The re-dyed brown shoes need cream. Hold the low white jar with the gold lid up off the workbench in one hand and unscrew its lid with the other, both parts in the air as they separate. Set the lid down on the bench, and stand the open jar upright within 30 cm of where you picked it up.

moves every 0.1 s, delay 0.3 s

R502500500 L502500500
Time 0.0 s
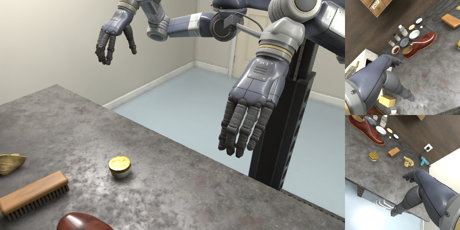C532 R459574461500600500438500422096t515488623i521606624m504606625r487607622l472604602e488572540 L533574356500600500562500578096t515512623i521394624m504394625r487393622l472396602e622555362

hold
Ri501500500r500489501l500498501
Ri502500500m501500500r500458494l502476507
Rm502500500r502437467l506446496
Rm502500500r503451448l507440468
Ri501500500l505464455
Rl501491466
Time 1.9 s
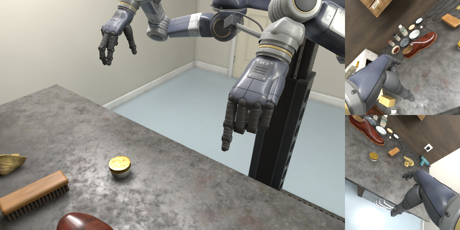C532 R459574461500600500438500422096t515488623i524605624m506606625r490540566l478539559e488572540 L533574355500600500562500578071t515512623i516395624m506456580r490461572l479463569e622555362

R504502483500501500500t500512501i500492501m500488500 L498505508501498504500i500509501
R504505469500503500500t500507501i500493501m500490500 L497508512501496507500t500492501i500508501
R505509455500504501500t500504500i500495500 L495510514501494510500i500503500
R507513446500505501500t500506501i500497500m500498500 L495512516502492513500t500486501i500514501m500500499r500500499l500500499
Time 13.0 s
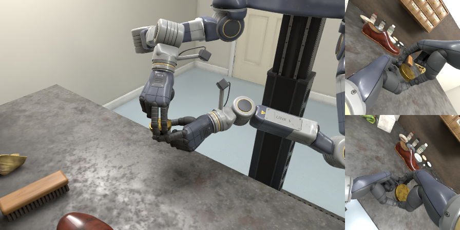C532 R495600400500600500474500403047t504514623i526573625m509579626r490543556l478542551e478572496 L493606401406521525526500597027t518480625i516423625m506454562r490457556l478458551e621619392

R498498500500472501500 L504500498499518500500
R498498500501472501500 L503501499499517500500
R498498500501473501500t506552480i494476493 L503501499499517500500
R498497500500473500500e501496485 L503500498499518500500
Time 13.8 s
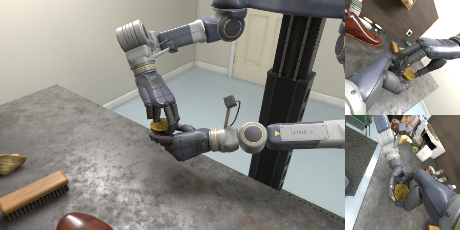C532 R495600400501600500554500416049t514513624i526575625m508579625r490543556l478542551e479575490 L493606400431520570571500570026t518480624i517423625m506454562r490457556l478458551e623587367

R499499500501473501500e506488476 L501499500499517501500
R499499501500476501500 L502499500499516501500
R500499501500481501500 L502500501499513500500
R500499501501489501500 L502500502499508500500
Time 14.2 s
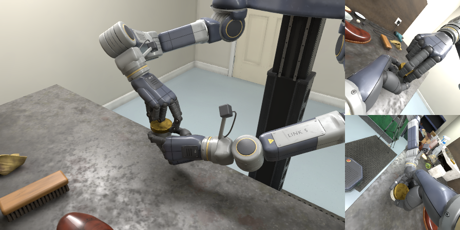C532 R494599400501600500587499450049t515514624i525576625m507579625r490543556l478542551e481573480 L494606400455520587589499546026t517480624i517423625m506454562r490457556l478458551e614572365

R500498501
hold
hold
hold
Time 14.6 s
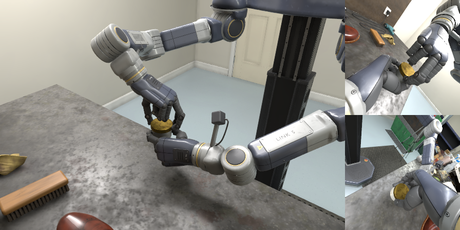C532 R494599400500600499597500477048t516514624i524576625m505580625r490543556l478542551e483569473 L494606400472521594596500529026t516480624i517423625m506454562r490457556l478458551e606570367

R498495501t503547483i497475493m501475491 L505502498t497461484i503541485m500501501
R496491502500502500500t502540488i497479495m501478493 L507504495500499500500t495469489i502534490
R493490506500507500500t501532492i498483497m502483495r500501499l500500499 L510504490499494499500t498475493i500523494m500501500
R488491509501514500500t500524496i498488498m502487496e493498520 L514504487497488497500t503482497i499511498m500501500r500499499l500499499
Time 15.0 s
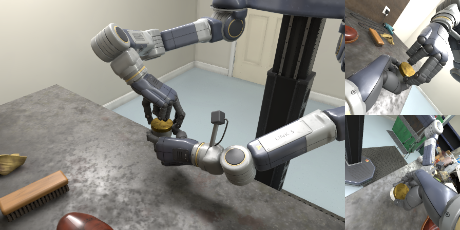C532 R494598400500600500597500477048t516514624i524576625m505579625r490543556l478542551e483569473 L494606400472521594596500528027t515480624i517424625m506454562r490457556l478458551e606569367

R484497511501522500500t500518497i498491498m502490497e491503529 L516504486495479494500t506487498i500506499
R482505512500526500500t500516498i497492499m501491498e491510534 L516504488493472492500t506489499i499505500m500501501
R484511512500528500500t501514498i498493499m501493498r500499500l501500501e493514537 L515505491492469491500t504490499i499504499l501501501
R487514510500529500500t501513499i498495499m500494499 L513507493492468490500t502489499i500505499m500501501r500501501
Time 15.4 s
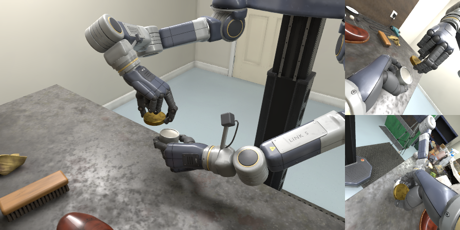C532 R489594402500600500592500462050t514513624i524576625m507579625r490544555l478542550e482567476 L498609395461525589591497541029t509484624i517427625m506454561r490456555l478457550e613569365

R489516507500529500500t502512499 L512509494492468490500
R491518505500529500500t502511499m500494499 L511511494492468490500
R493519504500530501500t502510499m501495499r499500500 L509513495492468490500
R495521504500530501500i499495500e503514528 L506516498493468490500
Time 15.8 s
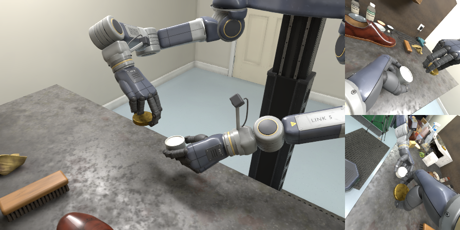C532 R481599407500600500568500426051t514512624i524577625m506580625r490543555l478542551e479573492 L503612390430542558561493579030t514484624i516425625m506454562r490457555l478458551e628570362

R496523504500530500500r500500501e504513526 L504520500494474493500e462532518
R496526504500530500500t500510500l500499501e506515522 L503524501495483495500t501491499i500505500m500501502r500500501e472530518
R498529502500525500500e507517517 L504521500498491496500l500500501e482517512
R500532501500517500500e507518512 L504514500499497497500e490505505
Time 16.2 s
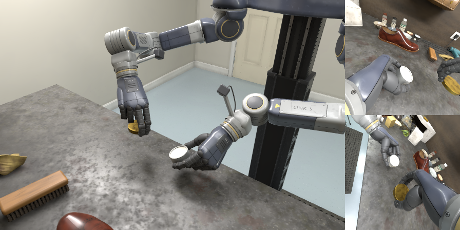C532 R478607409500600500533500406052t515512624i524577625m506580625r490543555l478542551e479579504 L505617386420556521522496597029t514484624i516425625m506454562r490457556l478458551e622583366

R501528500500509500500i499496499e507516508 L505509499499499497500
R502521500t501510499e506513505 L506506500500500497500
R501515501500501501500r500500501e504509504 L507505500500500497500
R501511501e503506503 L507505500500500497500
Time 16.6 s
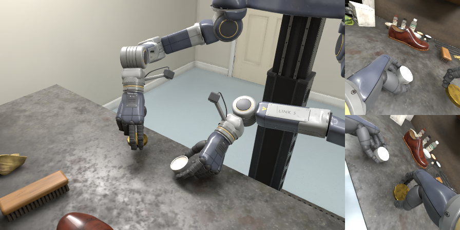C532 R476622410500600500496500400052t515511625i524577626m506580625r490543556l478541552e482586510 L507627385422562504506500600029t515484624i515424626m506455563r490457557l478458552e616592371

R501506500 L506504500
hold
R502500500
hold
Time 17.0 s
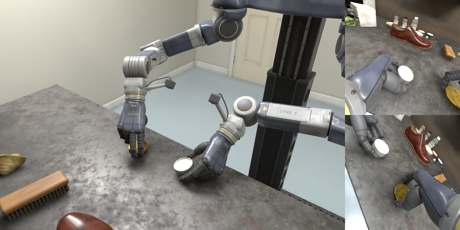C532 R476628410500600500494500400052t515512624i524577625m507580625r490543557l478541552e484590511 L509628385424565504506500600029t517484625i516424626m506455563r490457557l478458552e617592370

L501500500500500500500t496492499i500506499m500500501
hold
hold
L502501500
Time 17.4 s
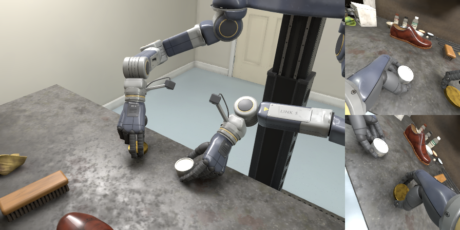C532 R476628410500600500494500400052t515512624i524577625m507580625r490543557l478541552e484590512 L509628385424565504506500600029t518484625i516424626m506455563r490457557l478458552e617592370

L502500500
hold
hold
hold
hold
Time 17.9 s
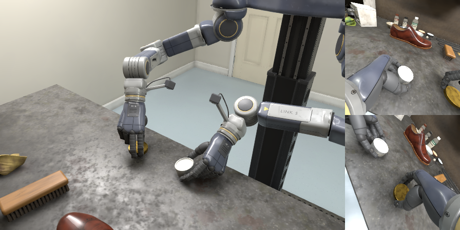C532 R476628410500600500494500400052t515512624i524577625m507580625r490543557l478541552e484590512 L509628385424565504506500600029t516484625i516424626m506455563r490457557l478458552e617592370

R502500500500499500500t501505500i499498500m500497500 L501502500t499495499i500503499
Rt500501500i500499500m500499500 L502503500500499499500t500499500i500501500
Rt500499500i500501500m500501500 L502502500500500499500t500501500i500499500m500500501
R501500500t500498500i500503500m500503500 Lt499503500i500497500
R501499500t500497500i500504500m500504500 L502500500t499504500i500496500
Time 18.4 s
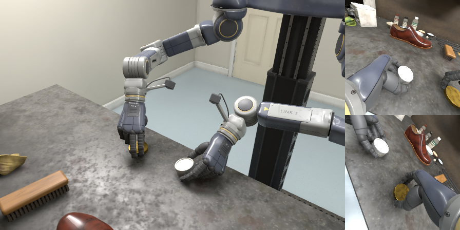C532 R476628410500600500495500400052t516511624i524577625m506580625r490543557l478541552e484590512 L509628385424565504505500600030t516484624i516424626m506455563r490457557l478458552e617592370

R501497500t500493500i500510500m500508500r500499502l500500501 L503498500t499507500i500492500m500501502r500501502l500501501
R502491500t500493500i500512500m500509500 L507493500t499511500i500490500m500501505r500500503l500502504
R502483500r500497504l501498505 L512487499t499507500i499493500m500500506r500502505l500500504
R504472503500501500500r500499503l501499504 L519478499t499502500i499497500m500500506r500500504l501501504e509489493
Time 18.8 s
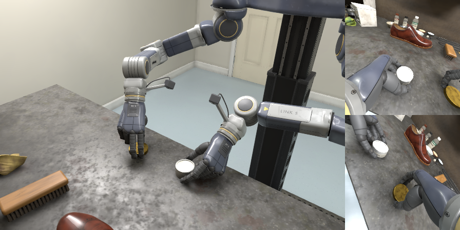C532 R476628410500600500495500400059t515508624i524581625m506584625r490543557l478541552e484590511 L510628385425566504506500600035t516488625i516419626m506455564r490457557l478458552e617592370

R507463506l500500502 L525470499m500501505r500500503l501501504e513485491
R507459508r500500502l500500502 L528467499m500501504r500500502e515485492
R507461508r500500502 L526470499m500500502r500500502e514486493
R506471506r500500502 L520477499l500500501e510489495
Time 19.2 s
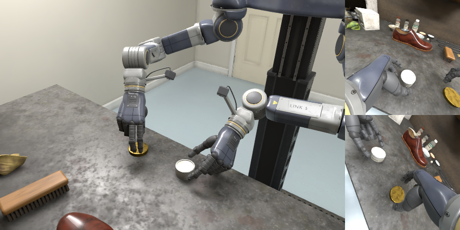C532 R477618411500600500494500400074t515502624i524592625m506591625r490541562l478540556e483587511 L515621385425566504506500600047t515495625i515411626m506456571r490458562l478460557e621589368

R504481504r500500502l500500502 L513485499r500501501e504493497
R503490502r500500502 L507493500
Rl501500501 Lr500501501
hold
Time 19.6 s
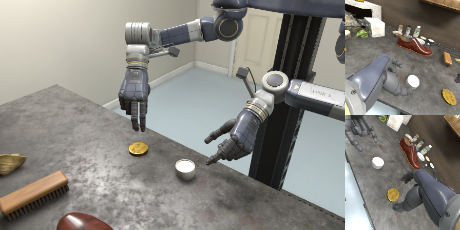C532 R479603414500600500494500400075t515502624i524592625m506591625r490541564l478540558e480579512 L525609384425566504506500600046t515495625i515411626m506456574r490458564l478461559e629583365

hold
hold
L502500500
R502501499
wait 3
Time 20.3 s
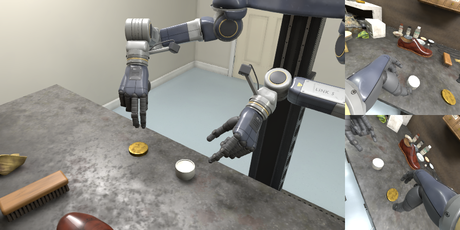C532 R479602414500600500494500400075t515502624i524592625m506591625r490541565l479540559e480577512 L526608384425566504506500600046t515495625i515411626m506456574r490460566l478461559e630583365

hold
hold
hold
hold
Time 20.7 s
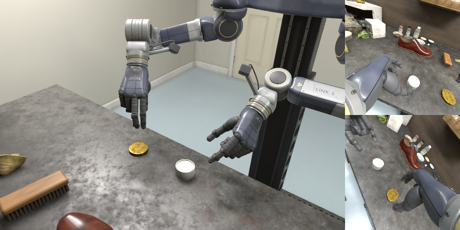C532 R479602414500600500494500400075t515502624i524592625m506591625r490541565l479540559e480577512 L526608384425566504506500600046t515495625i515411626m506456574r490460566l478461559e630583365

hold
hold
hold
hold
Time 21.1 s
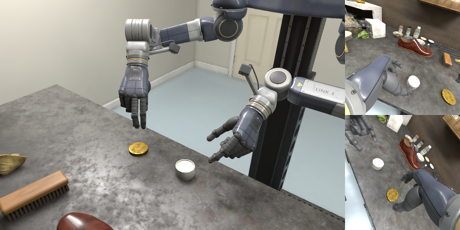C532 R479602414500600500494500400075t515502624i524592625m506591625r490541565l479540559e480577512 L526608384425566504506500600046t515495625i515411626m506456574r490460566l478461559e630583365

done
